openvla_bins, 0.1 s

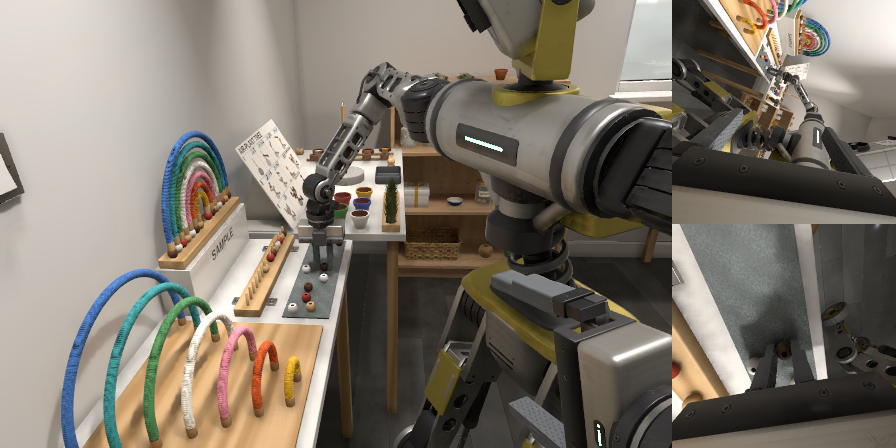R -30 105 1136, 5 91 42, 99 0 -13, 20. L 154 105 373, -26 -15 96, -20 -96 -20, 110. Base. Camera 587, -5 -91 -42

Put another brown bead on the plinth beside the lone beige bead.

128 128 128 128 128 128 35 128 128 128 128 128 128 255 128 128 128
